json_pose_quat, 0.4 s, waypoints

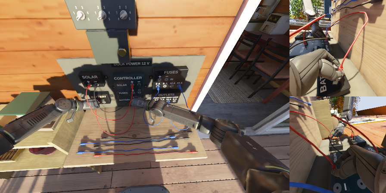R 593 42 125, 69 30 -65, 0 91 42, 4, tips 10 23 105, 14 43 105, 6 38 52, -8 36 47, -18 35 43. L 598 286 111, 69 -1 -72, 0 100 0, 3, tips 14 -28 104, 14 -48 106, 6 -38 52, -9 -36 47, -18 -35 43. Base. Camera 135 -3 654, 70 -4 -72, -6 -100 0
{"right": {"position": [0.593, 0.042, 0.125], "rotation": [0.366, 0.082, 0.906, 0.199], "gripper": 0.004, "thumb": [0.010, 0.023, 0.105], "index": [0.014, 0.043, 0.105], "middle": [0.006, 0.038, 0.052], "ring": [-0.008, 0.036, 0.047], "little": [-0.018, 0.035, 0.043]}, "left": {"position": [0.598, 0.286, 0.111], "rotation": [0.374, 0.001, 0.928, -0.003], "gripper": 0.003, "thumb": [0.014, -0.028, 0.104], "index": [0.014, -0.048, 0.106], "middle": [0.006, -0.038, 0.052], "ring": [-0.009, -0.036, 0.047], "little": [-0.018, -0.035, 0.043]}, "base": [0.000, 0.000, 0.000]}

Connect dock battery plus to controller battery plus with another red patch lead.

{"right": {"position": [0.600, 0.043, 0.125], "gripper": 0.000, "thumb": [0.013, 0.036, 0.101], "index": [0.016, 0.031, 0.100], "ring": [-0.008, 0.037, 0.046]}, "left": {"position": [0.604, 0.285, 0.111], "gripper": 0.000, "thumb": [0.014, -0.038, 0.101], "index": [0.015, -0.038, 0.102], "ring": [-0.009, -0.037, 0.046], "little": [-0.018, -0.034, 0.044]}}
